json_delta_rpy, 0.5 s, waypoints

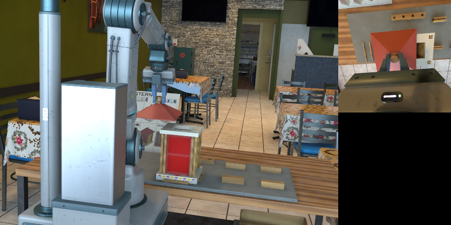R 407 -32 296, 26 1 -96, -1 -100 -1, 23. Base. Camera -994 -339 504, 97 18 -17, 20 -98 5

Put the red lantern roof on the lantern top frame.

{"arm": {"position": {"x": -2.3, "y": -89.6, "z": -2.7}, "rotation": {"roll": -0.3, "pitch": -0.1, "yaw": 0.4}, "grip": 0.14}, "base": {"forward": 0.3, "left": 0.1, "turn_left": 0.0}}
